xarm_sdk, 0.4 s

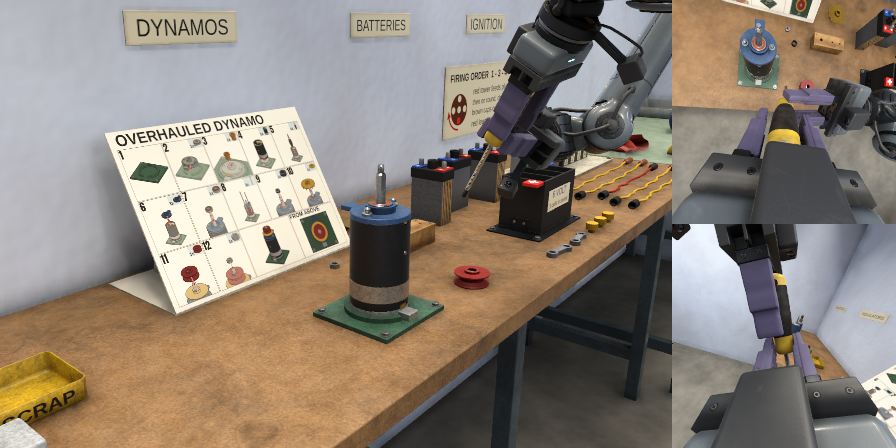R 394 106 282, 11 98 15, 85 -17 50, 26. L 373 124 305, 46 -25 -86, -27 -95 13, 46. Base. Camera 143 942 427, 49 -82 -30, -86 -52 -1
right.set_servo_cartesian([394.3, 105.9, 282.4, 73.3, -58.5, -172.0])
right.set_gripper_position(237)
left.set_servo_cartesian([372.7, 124.1, 304.9, 171.3, -30.0, -11.4])
left.set_gripper_position(418)
base.move(0.0, 0.0, 0.0)

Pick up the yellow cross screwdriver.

right.set_servo_cartesian([394.5, 105.8, 283.0, 73.3, -58.5, -172.0])
right.set_gripper_position(0)
left.set_servo_cartesian([383.5, 121.6, 307.0, 171.2, -30.0, -11.3])
left.set_gripper_position(56)
base.move(0.1, 0.0, 0.0)
